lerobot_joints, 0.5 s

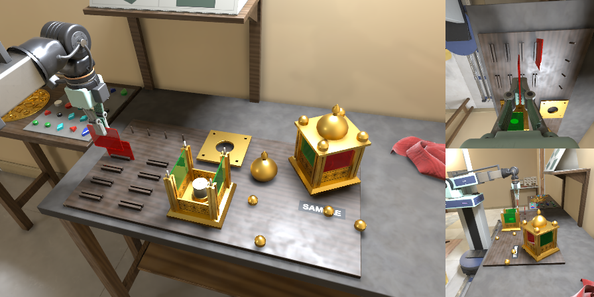R joints -83 95 87 89 0 -95 -97, 126 630 178, 0 0 -100, 0 100 0, 2. Torso joints 662. Camera 628 131 659, -26 70 -67, 95 30 -6
{"j1.pos": -83.1, "j2.pos": 94.9, "j3.pos": 87.3, "j4.pos": 89.2, "j5.pos": 0.0, "j6.pos": -94.7, "j7.pos": -97.0, "grip.pos": 2, "t1.pos": 662.1}

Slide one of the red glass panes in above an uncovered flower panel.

{"j1.pos": -69.8, "j2.pos": 99.9, "j3.pos": 86.3, "j4.pos": 88.1, "j5.pos": -0.1, "j6.pos": -99.9, "j7.pos": -110.3, "grip.pos": 0, "t1.pos": 662.0}
